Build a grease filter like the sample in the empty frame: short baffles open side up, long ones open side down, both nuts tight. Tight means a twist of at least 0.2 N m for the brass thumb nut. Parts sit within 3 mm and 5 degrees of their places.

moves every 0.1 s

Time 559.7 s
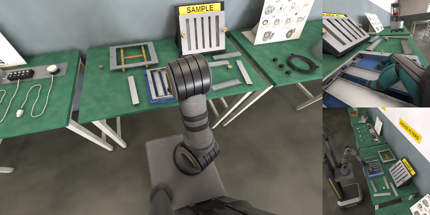C560 R535647385481564575597502522023t513515605i513563605m506537553e516554299

R501495501
R501485500m500499504
R504475500499504499500m500499506
R508469499499510500500t499500500m500499508
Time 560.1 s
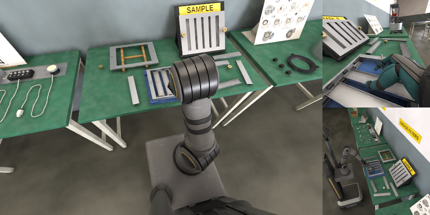C560 R536641385484564575598502520024t513514605i513564605m506536557e518552296

R515472499499516500500
R523479497499520501500m500500504
R529487497498521500500
R532493497498521500500
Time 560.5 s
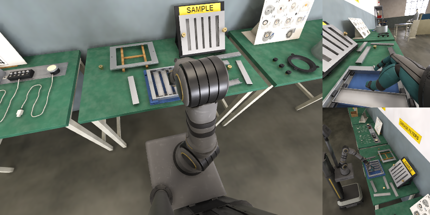C560 R544634385499565576600503499023t513514605i513564605m506536562e521550292

R534497497498521500500
R534499497499521500500
R534500497499521500500
R535500497499521500500
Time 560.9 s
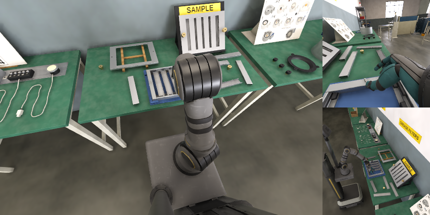C560 R558634383521567571595502469023t513514605i513564605m506536562e520552296

R535500497498521501500
R535500497498521501500
R534500497499521500500
R534500497499521500500
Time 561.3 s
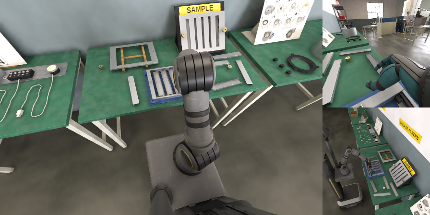C560 R571634381539568562583502445023t513514605i513564605m506536562e520555303

R534499497499521500500
R535499498498521500500
R535500498498520500500
R535500498498520500500e507518524
